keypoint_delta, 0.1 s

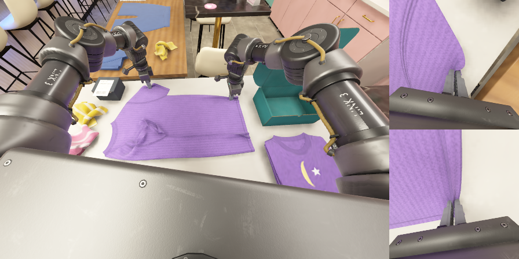R 207 565 508, 10 99 1, -7 0 100, 5. L -271 566 598, 0 100 0, -28 0 96, 4. Base. Head 8 62. Camera 580, 0 88 47, 100 0 0

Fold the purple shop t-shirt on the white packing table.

R500501499501500495501499504 L500497497499500505501501496 B500500500
